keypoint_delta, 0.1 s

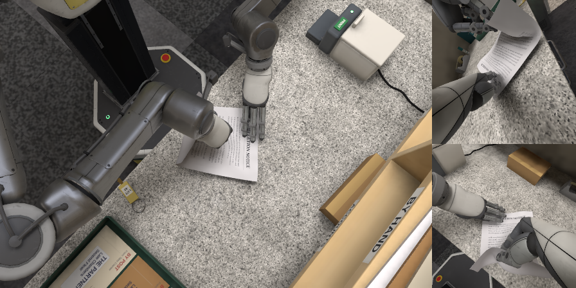R -31 852 263, -33 82 46, 72 53 -44, 0, tips 17 43 135, 19 56 136, 7 49 68, -12 47 60. L 112 951 348, 27 96 8, 19 -13 97, 40, tips 30 -105 101, 29 -155 105, 5 -166 109, -19 -157 105. Camera 953, -1 97 23, 100 1 0

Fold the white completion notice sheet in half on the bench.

R500500500497498502504503498t502515495i501487495m500499500r500500500 L500501499498500498501500507t500500499i500500500m500503503
